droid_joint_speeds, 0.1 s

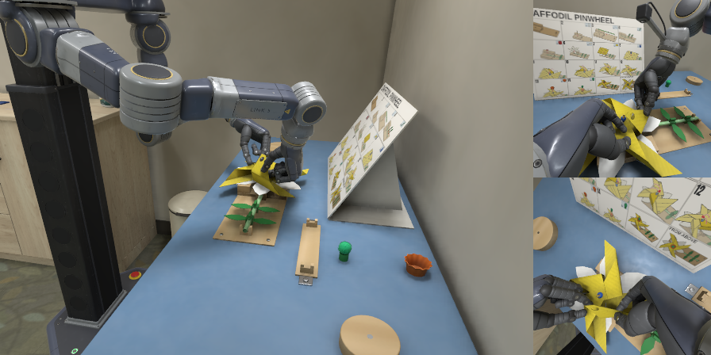R joints 20 75 -87 54 103 -84 31, 492 -44 855, -78 27 -56, 62 27 -74, 0, tips 15 40 123, 17 52 123, 7 45 63, -10 43 56, -22 42 51. L joints 39 -1 -52 115 20 -65 31, 444 21 854, 6 -65 -76, -100 -8 0, 1, tips 15 -36 124, 16 -58 125, 7 -44 74, -10 -40 66, -21 -39 59. Torso joints 539. Base. Camera 617 -838 1182, -14 91 -39, 99 17 3

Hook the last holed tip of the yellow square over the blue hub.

[0.01, -0.03, 0.01, -0.02, 0.02, 0.00, 0.01, 1.00, 0.000, 0.000, 0.000, 0.000, 0.000, 0.000, 0.000, 0.000, 0.000, 0.000, 0.000, 0.000, 0.000, 0.000, 0.000, 0.00, 0.00, 0.00, 0.00, 0.00, 0.00, 0.00, 0.99, 0.000, 0.000, 0.000, 0.000, 0.000, 0.000, 0.000, 0.000, 0.000, 0.000, 0.000, 0.000, 0.000, 0.000, 0.000, 0.000, 0.000, 0.000, 0.00]
